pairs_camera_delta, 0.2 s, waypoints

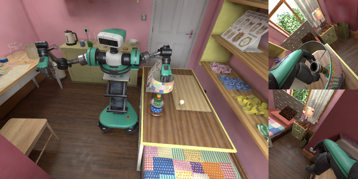R -622 -110 963, 13 77 63, 4 63 -77, 39, tips 15 10 125, 15 83 126, 6 44 74, -10 40 66, -21 39 59. L 214 -60 993, -3 75 66, 6 -66 75, 46, tips 17 -17 125, 24 -78 126, 6 -78 126, -10 -42 56, -22 -42 51. Base. Camera 1705, 3 -77 -64

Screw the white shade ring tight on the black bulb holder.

R: position x=+0 y=+1 z=+0 grip=+1 thumb thumb_x=+0 thumb_y=+0 thumb_z=+0 index index_x=+0 index_y=+1 index_z=+0 middle middle_x=+0 middle_y=+0 middle_z=+0 ring ring_x=+0 ring_y=+0 ring_z=+0 little little_x=+1 little_y=+0 little_z=+0 | L: position x=+0 y=+0 z=-1 rotation rx=+0.1 ry=-23.0 rz=-20.1 grip=+1 thumb thumb_x=+0 thumb_y=+1 thumb_z=+0 index index_x=-1 index_y=+1 index_z=+0 middle middle_x=+0 middle_y=+0 middle_z=+0 ring ring_x=+0 ring_y=+1 ring_z=+0 little little_x=+1 little_y=+1 little_z=+1 | base forward=+0 left=+0 turn_left=+0.0
